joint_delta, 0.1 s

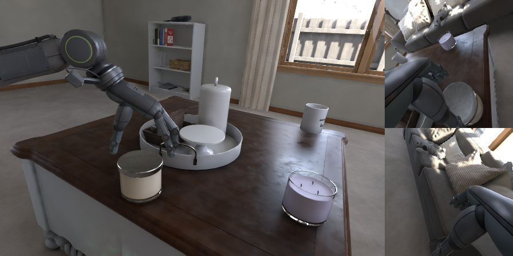R joints 10 46 117 39 -83 22, 567 -452 798, 0 0 -100, 100 0 0, 114, tips 18 -13 147, 25 124 148, 5 125 149, -15 125 145, -33 123 122. L joints -17 19 124 22 -69 -4, 401 344 618, 0 0 -100, -99 17 0, 114, tips 18 13 147, 26 -123 148, 4 -124 149, -15 -123 145, -33 -118 125. Torso joints 651. Camera 391 -140 871, 24 90 -38, 97 -23 6

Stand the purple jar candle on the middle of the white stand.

R500500499500500499500 L575485499483426518500t500500500i500499500m500500500r500498500l499495498
